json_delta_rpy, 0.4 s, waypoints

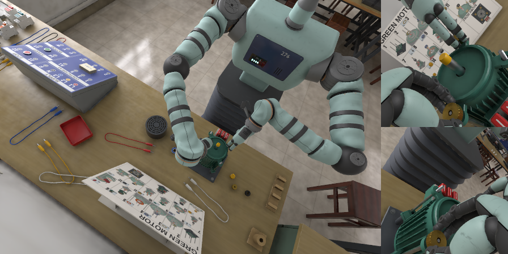R 466 -47 974, -1 1 -100, -92 40 1, 17, tips 13 24 104, 20 54 105, 5 54 105. L 369 50 974, -1 -1 -100, -99 14 1, 17, tips 13 -25 104, 20 -55 105, 5 -54 105. Base. Camera 748 -48 1659, -45 -11 -89, -51 85 15

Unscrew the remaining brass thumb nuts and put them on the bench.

{"right": {"position": {"x": 0.5, "y": 0.2, "z": 0.5}, "rotation": {"roll": -0.5, "pitch": -0.4, "yaw": 8.0}, "grip": 0.03, "thumb": {"thumb_x": 0.9, "thumb_y": 18.4, "thumb_z": -6.1}, "index": {"index_x": -1.4, "index_y": -8.1, "index_z": -2.3}, "middle": {"middle_x": -0.3, "middle_y": -8.9, "middle_z": -3.4}}, "left": {"position": {"x": 1.4, "y": 0.4, "z": 0.5}, "rotation": {"roll": 0.9, "pitch": -1.0, "yaw": 7.5}, "grip": 0.02, "thumb": {"thumb_x": 1.8, "thumb_y": -18.3, "thumb_z": -6.0}, "index": {"index_x": -1.0, "index_y": 8.7, "index_z": -1.8}, "middle": {"middle_x": -0.6, "middle_y": 7.4, "middle_z": -3.1}}}
